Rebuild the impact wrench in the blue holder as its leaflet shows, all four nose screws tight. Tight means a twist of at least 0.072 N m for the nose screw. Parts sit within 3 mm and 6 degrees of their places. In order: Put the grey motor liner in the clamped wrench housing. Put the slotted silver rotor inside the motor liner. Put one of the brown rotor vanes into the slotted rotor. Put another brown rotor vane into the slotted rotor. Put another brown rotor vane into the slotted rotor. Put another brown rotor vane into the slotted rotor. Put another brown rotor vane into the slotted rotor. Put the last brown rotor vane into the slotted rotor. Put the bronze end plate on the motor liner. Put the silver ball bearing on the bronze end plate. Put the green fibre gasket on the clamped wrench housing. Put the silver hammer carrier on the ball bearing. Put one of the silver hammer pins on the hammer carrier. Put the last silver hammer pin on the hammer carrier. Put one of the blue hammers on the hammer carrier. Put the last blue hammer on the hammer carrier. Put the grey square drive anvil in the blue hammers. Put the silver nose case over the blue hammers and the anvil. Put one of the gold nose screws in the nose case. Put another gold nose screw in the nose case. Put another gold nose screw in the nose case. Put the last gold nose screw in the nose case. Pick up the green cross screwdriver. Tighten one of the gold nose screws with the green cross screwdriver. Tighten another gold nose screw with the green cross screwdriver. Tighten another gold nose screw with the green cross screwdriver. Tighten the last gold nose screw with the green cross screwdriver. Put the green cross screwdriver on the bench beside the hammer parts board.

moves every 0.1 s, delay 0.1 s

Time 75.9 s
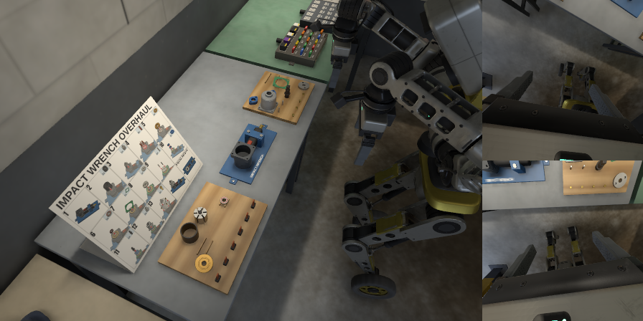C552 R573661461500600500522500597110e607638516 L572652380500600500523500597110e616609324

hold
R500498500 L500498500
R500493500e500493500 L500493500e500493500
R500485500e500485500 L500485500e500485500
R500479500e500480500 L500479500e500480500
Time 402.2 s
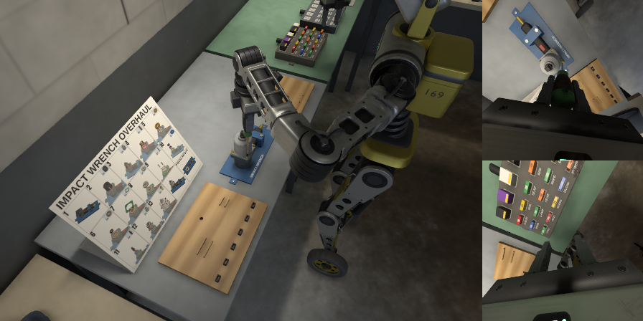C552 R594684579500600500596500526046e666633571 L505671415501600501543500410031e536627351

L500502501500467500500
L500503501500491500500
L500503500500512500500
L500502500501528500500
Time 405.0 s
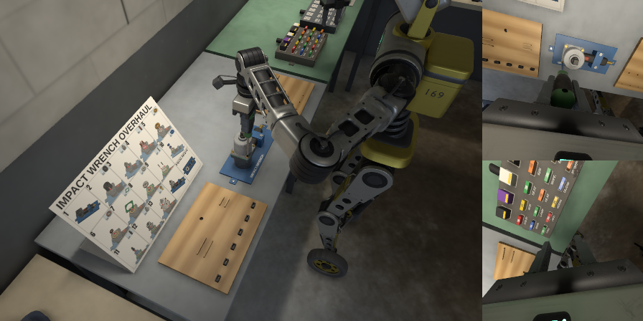C552 R594684579500600500596500526046e666633571 L504672415499600500542500591031e536629351

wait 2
L500497500500498500500
L500493500500492500500
L501492500500473500500
L503495501500455500500e499495502
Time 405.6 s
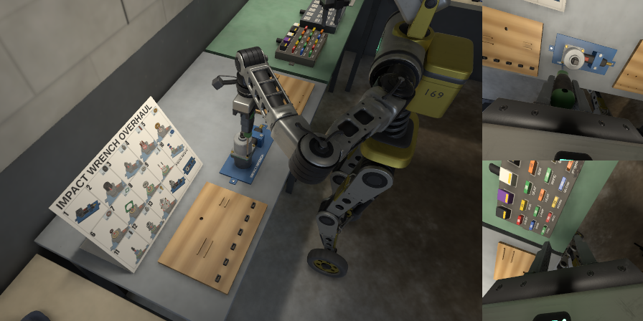C552 R594684579500600500596500526046e666633571 L504670415499600500532500595031e536628351

L505498502500447500500e500494501
L507498503500446500500
L510498505500446500500
L511498508500445500500
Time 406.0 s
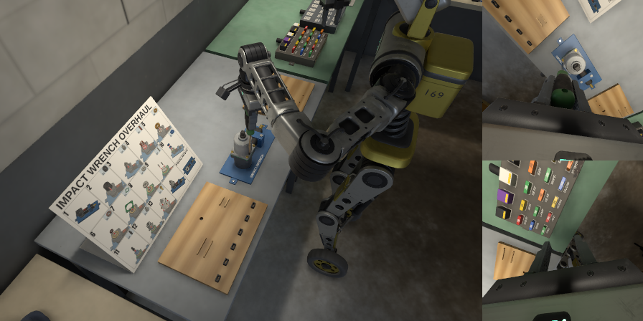C552 R594684579500600500596500526046e666634571 L507669416499600499454501589031e536627351

L510498511500445500500
L509498514500446500500
L507499517500446500500e491493512
L503500519500445500500
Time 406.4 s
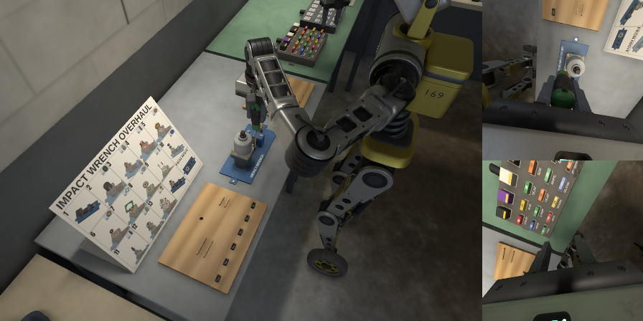C552 R594684579500600500596500526046e666633571 L512668421500600498403501526031e533625355

L498499520500445500500
L494500519500446500500
L489500517500446501500
L486501514500445501500e492495514
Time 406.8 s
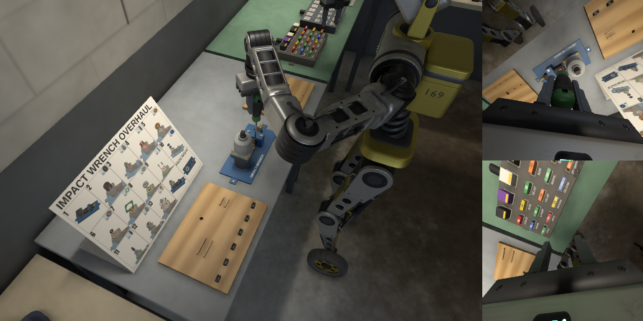C552 R594685579500600500596500526046e666633571 L510668430501600499416500446031e528624362

L485501510500445500500e495495509
L484500507501446500500e496496508
L484500503500446500500e498497504
L486500500500446501500e499497503
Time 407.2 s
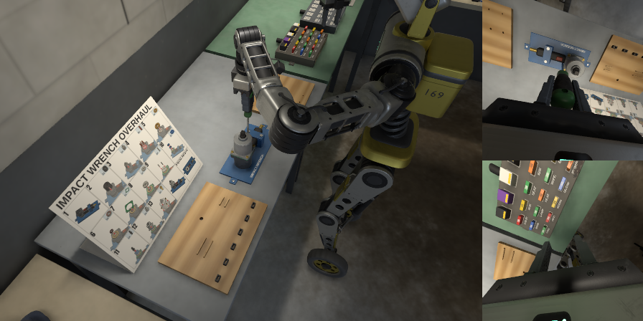C552 R594684579500600500596500526046e666633571 L503668434502600500484501401031e526622366

L489501498500446501500
L491500497500445500500
L494500497500445500500
L496501498500450500500
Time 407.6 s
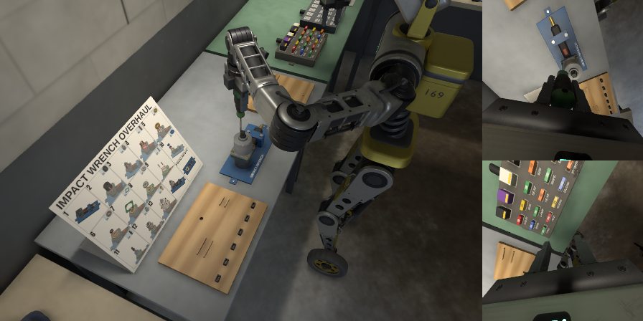C552 R594684579500600500596500526046e666633571 L498669433501600501563500423031e526621366

L498504499500469500500
L500507500500492500500
L500506500500517500500
L500503500500536500500e500500500
